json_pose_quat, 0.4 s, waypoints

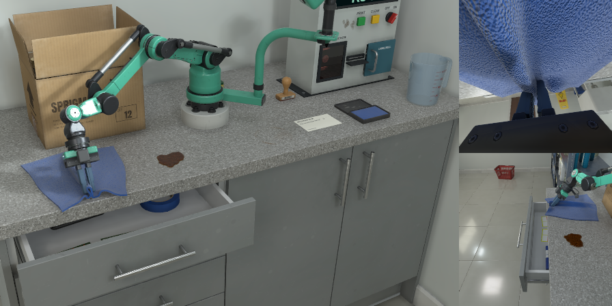R 484 -130 19, 39 38 -83, -71 70 -1, 6. Camera 1498 499 761, -84 -23 -49, -28 96 2
{"arm": {"position": [0.484, -0.130, 0.019], "rotation": [0.268, -0.371, 0.883, 0.105], "gripper": 0.006}}

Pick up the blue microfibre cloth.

{"arm": {"position": [0.371, -0.085, 0.037], "rotation": [0.166, -0.520, 0.838, 0.013], "gripper": 0.004}}
